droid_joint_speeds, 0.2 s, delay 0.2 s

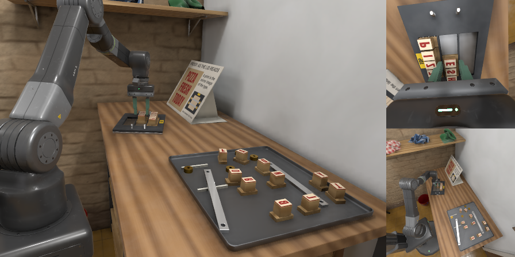R joints -50 48 62 0 70 -11, 503 423 60, 0 0 -100, -88 48 0, 40. Torso joints 444. Base. Camera 78 -677 365, 51 80 -31, 85 -52 5

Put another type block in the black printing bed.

[0.29, -0.30, 0.49, 0.00, -0.18, 0.55, 0.61, 0.000, 0.000, 0.000, 0.00]
